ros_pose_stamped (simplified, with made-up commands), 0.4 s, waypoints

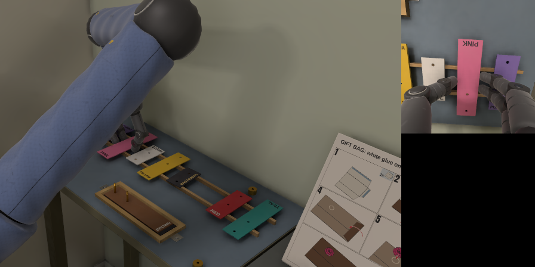R 597 196 25, 0 -1 -100, -27 96 -1, 46, tips 0 -35 177, 15 34 178, -15 34 178. Base. Camera 90 -1007 775, 46 74 -48, 86 -51 4
pose: {position: {x: 0.5973, y: 0.1962, z: 0.0251}, orientation: {x: -0.136, y: 0.991, z: -0.005, w: 0.001}}
gripper: {position: 0.0459}
thumb: {thumb_x: 0.0000, thumb_y: -0.0346, thumb_z: 0.1765}
index: {index_x: 0.0152, index_y: 0.0337, index_z: 0.1777}
middle: {middle_x: -0.0152, middle_y: 0.0339, middle_z: 0.1782}
base: {forward: 0.0000, left: 0.0000, turn_left: 0.000}

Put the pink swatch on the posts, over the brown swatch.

pose: {position: {x: 0.5973, y: 0.1948, z: 0.0454}, orientation: {x: -0.136, y: 0.991, z: -0.005, w: 0.001}}
gripper: {position: 0.0428}
thumb: {thumb_x: 0.0000, thumb_y: -0.0329, thumb_z: 0.1761}
index: {index_x: 0.0152, index_y: 0.0326, index_z: 0.1774}
middle: {middle_x: -0.0152, middle_y: 0.0333, middle_z: 0.1784}
